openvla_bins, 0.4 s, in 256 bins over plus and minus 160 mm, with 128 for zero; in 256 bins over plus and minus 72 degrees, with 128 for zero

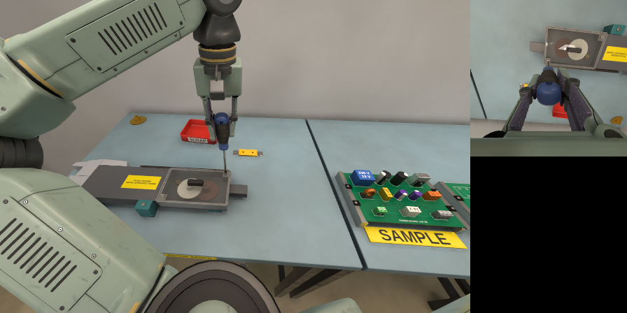R -30 -65 408, 0 71 71, -100 2 -2, 31. Base. Head -17 45. Camera 458, 0 -71 -71

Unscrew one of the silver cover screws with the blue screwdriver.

128 128 127 128 65 65 0 128 128 128 128 128
